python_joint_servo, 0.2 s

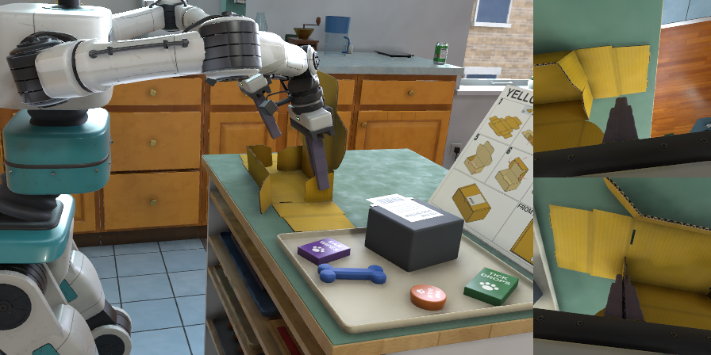R joints 104 28 -107 89 -91 71 -123, 569 -126 46, 28 2 -96, -8 100 0, 2. L joints 106 40 -104 112 -108 75 -101, 533 164 79, 47 3 -88, -8 100 0, 0. Torso joints 336. Base. Camera 187 -1207 433, 22 92 -32, 97 -22 6
right.servo_j([1.811, 0.492, -1.871, 1.550, -1.588, 1.236, -2.155])
right.gripper.move(0.002)
left.servo_j([1.854, 0.703, -1.823, 1.953, -1.879, 1.312, -1.755])
left.gripper.move(0.000)
torso.move(0.336)
base.move(0.000, 0.000, 0.000)

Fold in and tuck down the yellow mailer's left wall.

right.servo_j([1.794, 0.488, -1.879, 1.547, -1.599, 1.216, -2.156])
right.gripper.move(0.000)
left.servo_j([1.825, 0.771, -1.815, 1.801, -1.688, 1.326, -2.006])
